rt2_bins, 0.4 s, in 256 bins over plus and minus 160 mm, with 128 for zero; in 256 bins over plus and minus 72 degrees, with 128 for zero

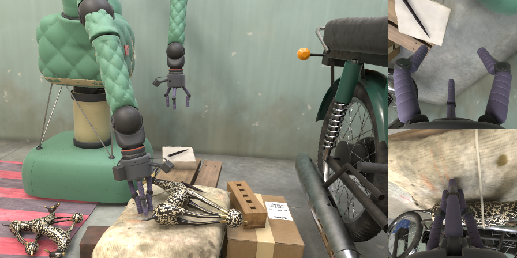R 387 -646 253, 23 -14 -96, -24 95 -20, 19. L 390 5 399, 6 -4 -100, -83 55 -7, 92. Camera 547 -1418 706, -5 96 -27, 100 7 5

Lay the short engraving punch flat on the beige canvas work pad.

0 127 129 135 128 128 128 209 128 128 128 128 128 128 24
